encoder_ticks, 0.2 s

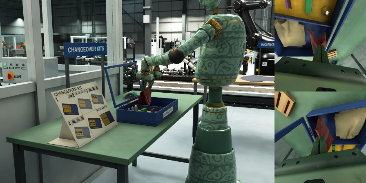R joints 63 -1 -89 67 74 -75 8, 468 102 174, 24 23 -94, -97 9 -22, 3. L joints 47 45 -64 90 87 -76 -38, 481 223 173, 18 -28 -94, 97 -10 22, 2. Torso joints 518. Base. Camera -100 2101 504, 31 -93 -17, -95 -32 -1
2764,2032,1031,2816,2895,1199,2144,3,2581,2557,1325,3071,3042,1185,1614,2,518,0,0,2048

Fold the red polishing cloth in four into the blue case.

2739,2027,999,2806,2766,1257,2177,3,2529,2555,1341,3066,2932,1301,1560,1,518,0,0,2048
